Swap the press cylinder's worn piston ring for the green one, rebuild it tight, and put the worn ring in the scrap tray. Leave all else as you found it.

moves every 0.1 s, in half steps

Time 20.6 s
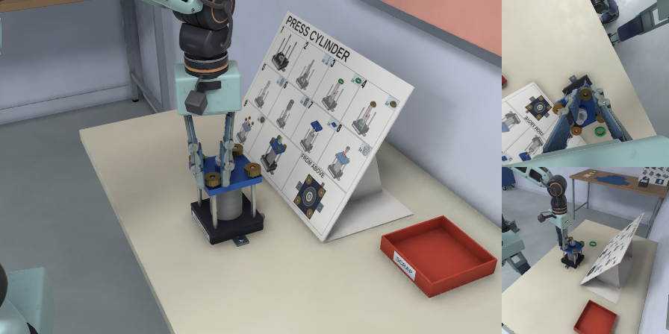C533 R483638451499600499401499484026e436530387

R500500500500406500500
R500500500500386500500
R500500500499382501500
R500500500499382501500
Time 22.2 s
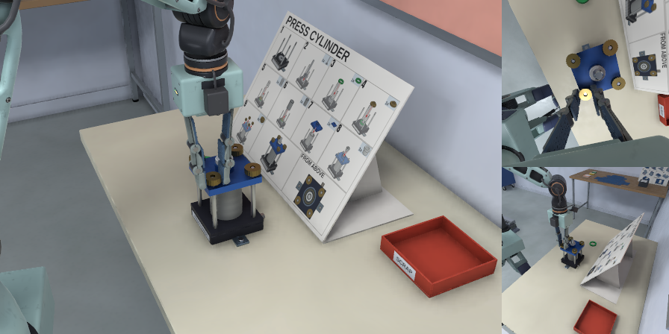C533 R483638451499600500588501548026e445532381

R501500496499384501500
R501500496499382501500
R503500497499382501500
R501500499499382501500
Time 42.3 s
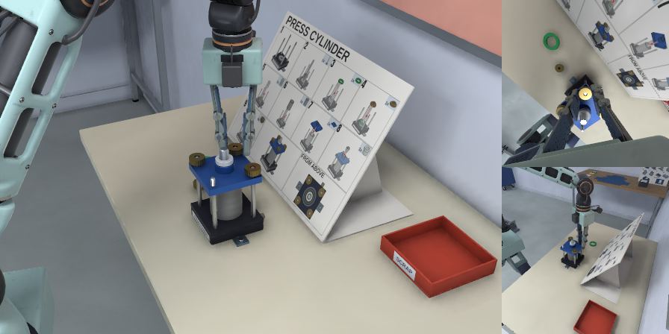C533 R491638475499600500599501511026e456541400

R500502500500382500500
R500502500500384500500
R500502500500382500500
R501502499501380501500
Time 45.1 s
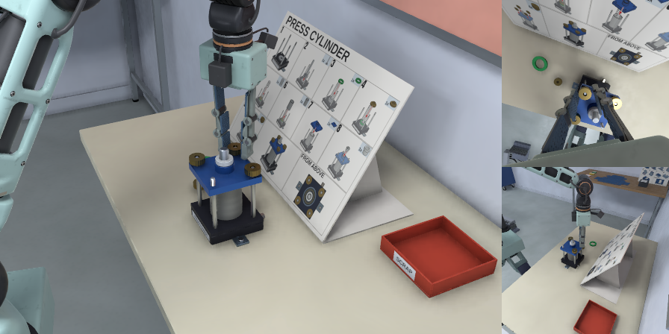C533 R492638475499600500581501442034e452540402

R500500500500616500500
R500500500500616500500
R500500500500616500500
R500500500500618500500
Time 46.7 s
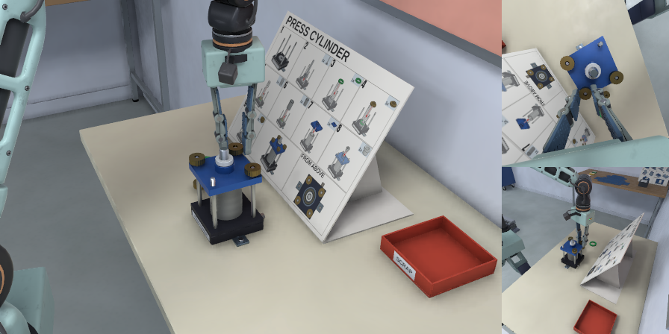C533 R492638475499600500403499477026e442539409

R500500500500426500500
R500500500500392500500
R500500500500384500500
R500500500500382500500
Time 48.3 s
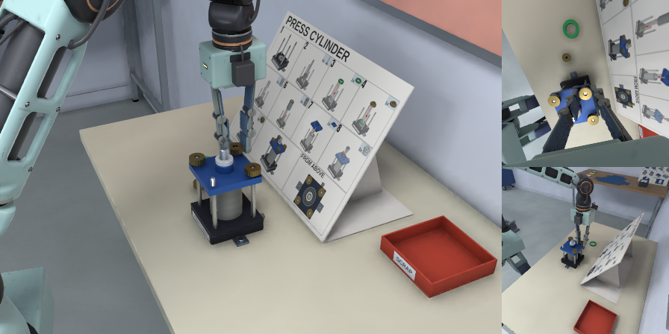C533 R491638475499600500584501554026e458542399

R500500500500382500500
R500502500500384500500
R500502500500382500500
R500502500501382501500e534514482
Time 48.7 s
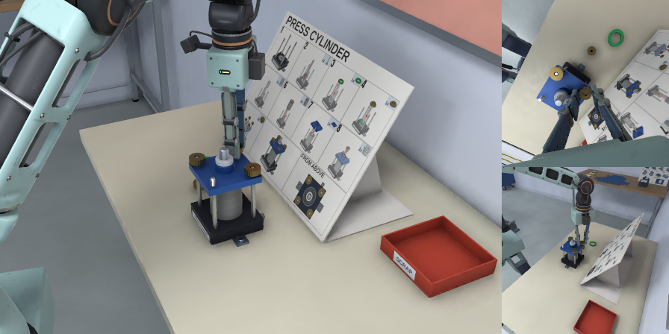C533 R491637475499600500511500599026e463544396

R500502500501382501500
R500500500500410500510
R500502500500456500507
hold
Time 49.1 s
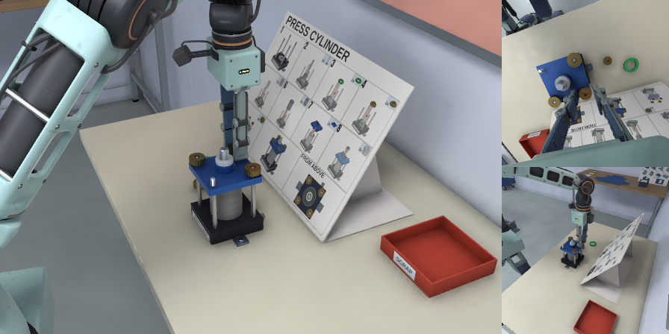C533 R492638475499600500459500591034e468546394

hold
R500500500501528501500
R500500500500574500500
R500498500500606500500
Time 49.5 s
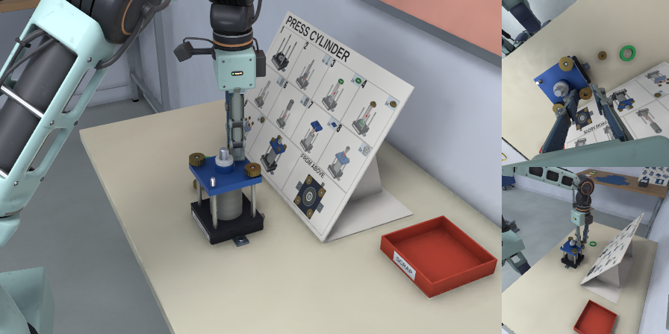C533 R492638475499600500494500600034e466545394

R499498501500616500500
R499500499499620501500
R500500500500618500500
R501500501500618500500
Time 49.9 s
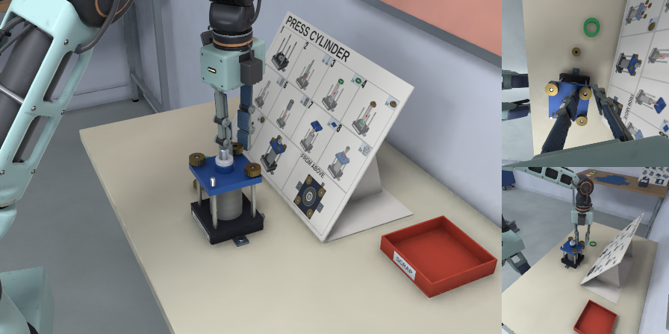C533 R492638475499600500575501566034e460542397

R500500500500616500500
R500500500499618501500
R500498500499618501500
R500500500499618499500
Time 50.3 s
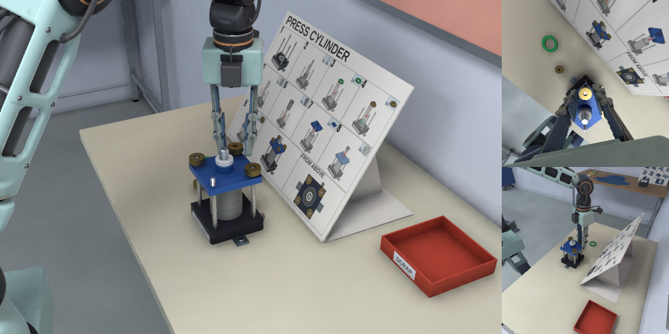C533 R492638475498600500599502484034e455541400

R500500500499618499500
R500500500500618500500
R500500500500618500500
R500500500500616500500
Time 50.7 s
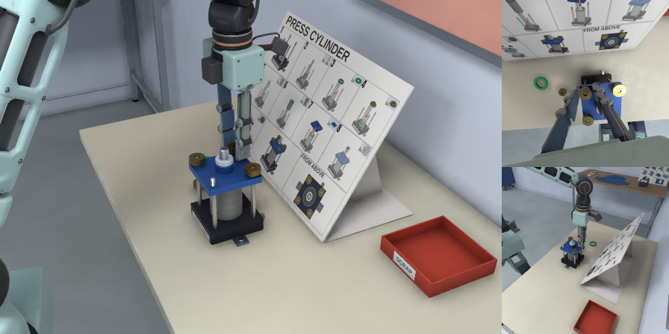C533 R491638475499600500548500412034e450540403

R500500500500618500500
R500500500500616500500
R500500500500618500500
R500500500500618500500
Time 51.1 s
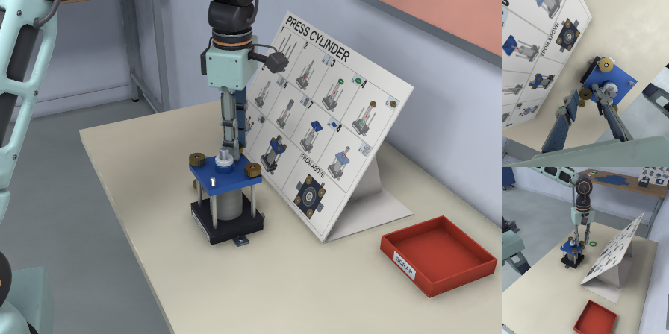C533 R492638475499600500462499407034e446539405

R499500499500618500500
R500500500500616500500
R500500500500616500500
R500500500500590500500
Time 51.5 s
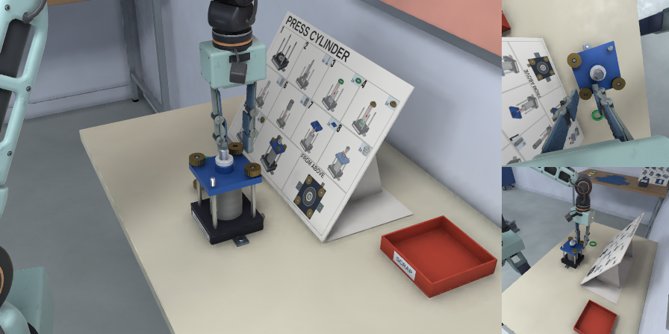C533 R492638475499600500405499469034e443539408

R500500500500544500500
hold
hold
R500500500500500500466
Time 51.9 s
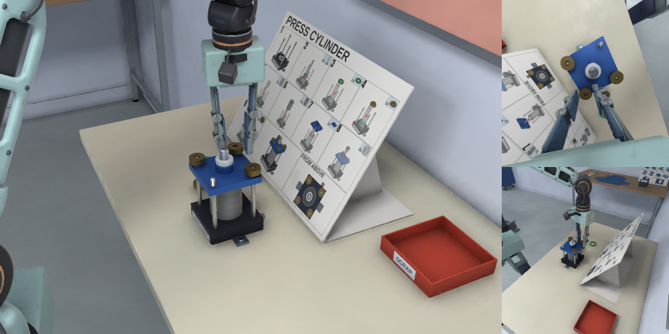C533 R492638475499600500402499479033e442539408

hold
hold
hold
hold
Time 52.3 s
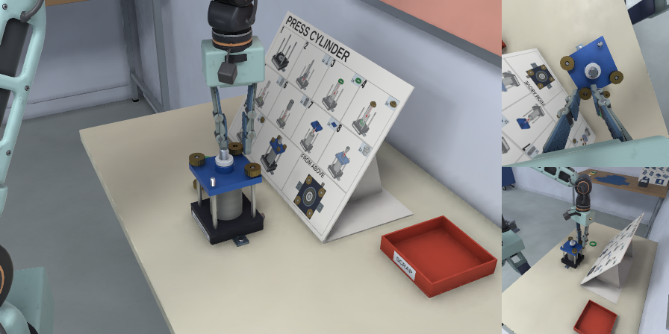C533 R492638475499600500402499479027e442539408

hold
R500500500500492500500
R500500500500450500500
R500500500500406500500
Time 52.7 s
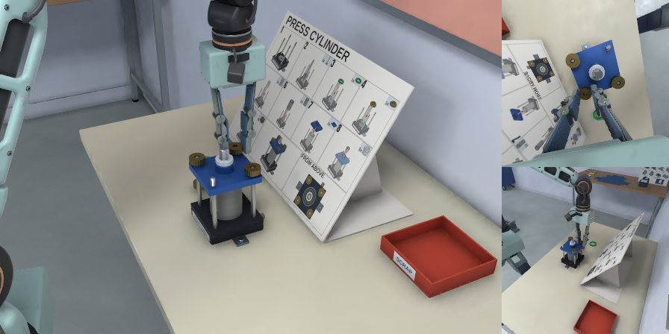C533 R492638475499600500411499455026e443539408

R501500499500386500500
R500500500500382500500
R500500500500382500500
R500500500500382500500
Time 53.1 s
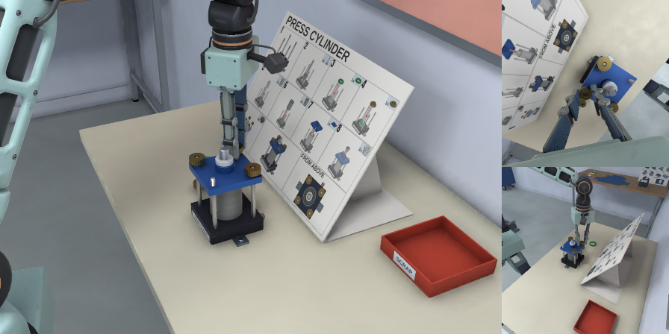C533 R492638475499600500479499402026e446539406

R500500500500382500500
R500500500500384500500
R500500500500384500500
R500500500500382500500
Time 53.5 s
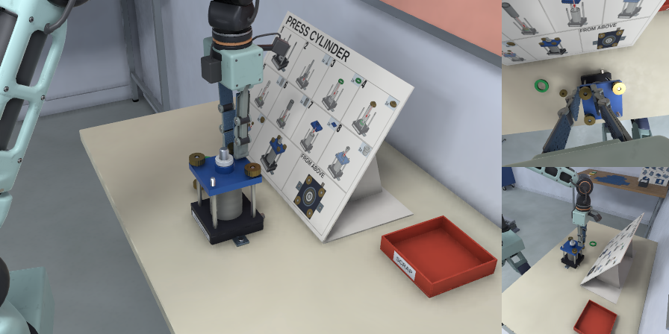C533 R491638475499600499563500422026e450540403

R500500500500380500500e525504483
R500500500501382501500
R500500500501382501500
R500500500500384500500
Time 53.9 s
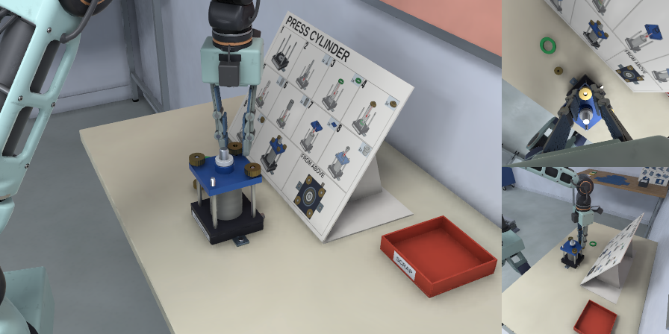C533 R491638475499600499600501500026e455541400

R500500500500382500500
R500500500501380501500
R500500500501382501500
R500500500501384501500
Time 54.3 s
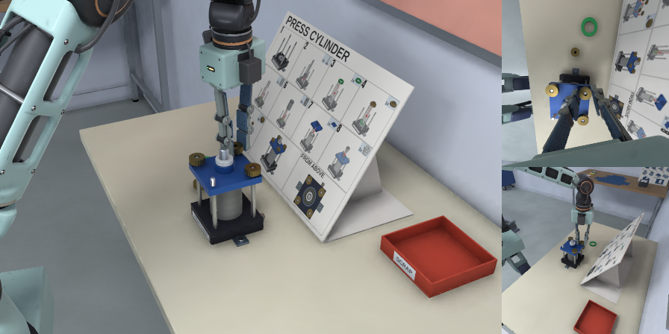C533 R491637475499600500562501578026e460542397

R500500500500384500500
R500500500500382500500
R500500500501382501500
R500500500501390501500
